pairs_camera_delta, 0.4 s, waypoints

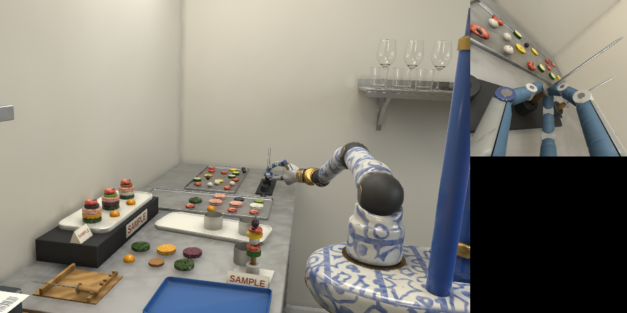R 149 69 1867, -80 -7 60, 57 -43 70, 8, tips 0 -18 147, 8 4 146, -8 4 146. Base. Camera 498, 4 -98 -20

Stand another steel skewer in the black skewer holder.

position x=+0 y=+12 z=+2 rotation rx=+0.7 ry=-0.1 rz=+0.4 grip=-8 thumb thumb_x=+0 thumb_y=+16 thumb_z=-8 index index_x=-10 index_y=-13 index_z=-8 middle middle_x=+7 middle_y=-10 middle_z=-6 | base forward=+0 left=+0 turn_left=+0.0
